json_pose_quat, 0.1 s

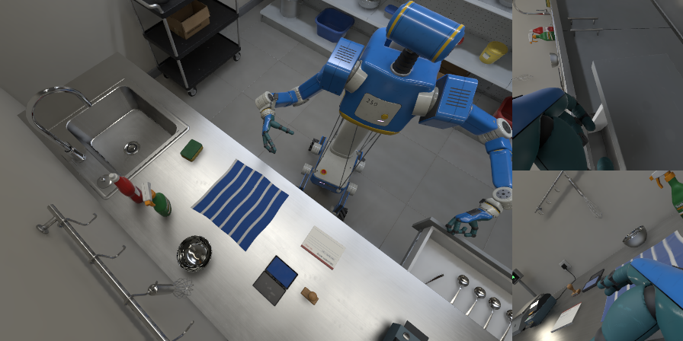R 443 -314 1040, 28 95 -11, 96 -29 -1, 96, tips 15 -12 123, 21 106 124, 4 106 125. L 454 515 891, 72 23 -65, -32 95 -2, 25, tips 16 -19 107, 16 -75 108, 7 -44 74. Base. Camera 1007 -168 1951, -38 -18 -90, -44 90 1
{"right": {"position": [0.443, -0.314, 1.040], "rotation": [0.401, -0.597, -0.443, -0.535], "gripper": 0.096, "thumb": [0.015, -0.012, 0.123], "index": [0.021, 0.106, 0.124], "middle": [0.004, 0.106, 0.125]}, "left": {"position": [0.454, 0.515, 0.891], "rotation": [0.411, -0.152, 0.897, 0.061], "gripper": 0.025, "thumb": [0.016, -0.019, 0.107], "index": [0.016, -0.075, 0.108], "middle": [0.007, -0.044, 0.074]}, "base": [0.000, 0.000, 0.000]}

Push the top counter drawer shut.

{"right": {"position": [0.444, -0.314, 1.040]}, "left": {"position": [0.431, 0.517, 0.886], "rotation": [0.413, -0.230, 0.881, 0.033], "thumb": [0.016, -0.019, 0.106], "middle": [0.007, -0.044, 0.073]}}
